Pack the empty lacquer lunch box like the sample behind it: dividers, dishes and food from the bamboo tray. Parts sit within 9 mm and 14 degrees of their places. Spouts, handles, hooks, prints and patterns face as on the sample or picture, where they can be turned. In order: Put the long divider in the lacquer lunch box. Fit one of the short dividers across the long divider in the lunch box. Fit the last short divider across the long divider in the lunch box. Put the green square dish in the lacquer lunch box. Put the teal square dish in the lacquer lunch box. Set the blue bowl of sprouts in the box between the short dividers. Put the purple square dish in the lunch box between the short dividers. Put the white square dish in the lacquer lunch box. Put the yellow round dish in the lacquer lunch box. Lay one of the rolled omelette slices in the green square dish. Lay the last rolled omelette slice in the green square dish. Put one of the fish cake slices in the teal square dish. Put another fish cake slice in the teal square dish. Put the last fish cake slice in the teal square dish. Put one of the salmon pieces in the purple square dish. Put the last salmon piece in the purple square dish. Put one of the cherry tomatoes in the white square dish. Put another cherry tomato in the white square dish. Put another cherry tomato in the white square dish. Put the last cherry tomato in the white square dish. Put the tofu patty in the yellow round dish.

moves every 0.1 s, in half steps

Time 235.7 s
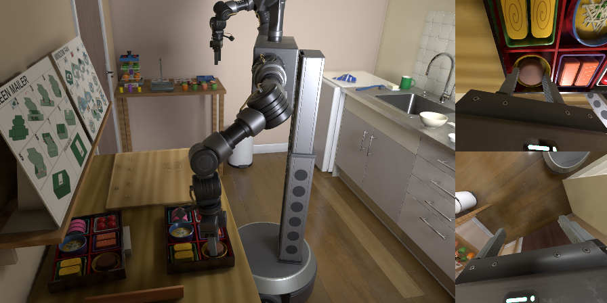C526 R487606768500600500489500401110e547521780 L493682455510599499508500600049e530578480

hold
hold
hold
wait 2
L500480502
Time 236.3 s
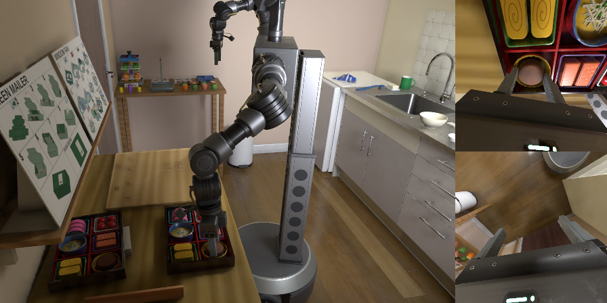C526 R487606768500600500489500401110e547521780 L493682455510599499508500600053e530578480

L494460504
L477440518500500502500
L460432533500500504500
L445430546500500506500
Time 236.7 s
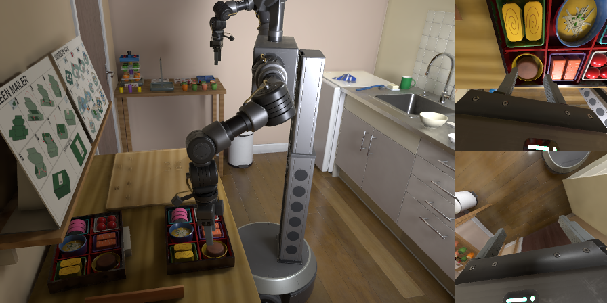C526 R487606768500600500489500401110e547521780 L489672458509600499508500600053e533575480

L435436551501500508540
L432440553501500508540
L434444553503500508540
L443454544503500508540e478496504
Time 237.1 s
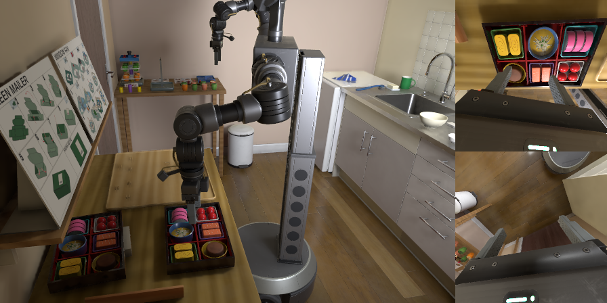C526 R487606768500600500489500401110e547521780 L476659469503600499508500600084e531575480

Re498498500 L456464535500500506526e478488502
Re500500500 L466472528500500504500e480482503
L473480522e482486503
Re500498500 L481484515e486488503
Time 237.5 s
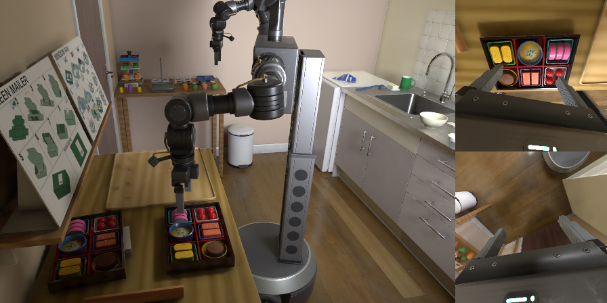C526 R487606768500600500489500401110e547521780 L469653475500600500508500600110e527572481

hold
L498498502
hold
hold
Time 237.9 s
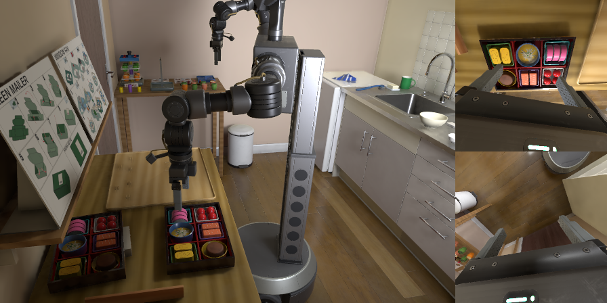C526 R487606768500600500489500401110e547521780 L468652476500600500508500600110e526572481

hold
hold
hold
hold
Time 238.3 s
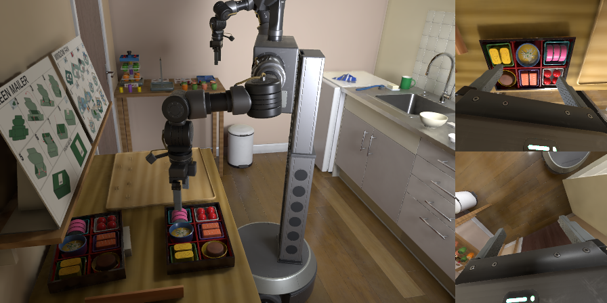C526 R487606768500600500489500401110e547521780 L467652476500600500508500600110e526572481

hold
hold
hold
hold
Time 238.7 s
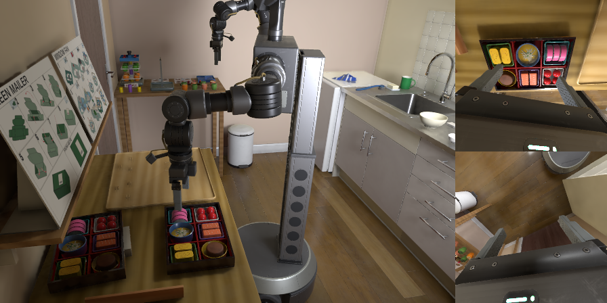C526 R487606768500600500489500401110e547521780 L468652476500600500508500600110e526572481

done
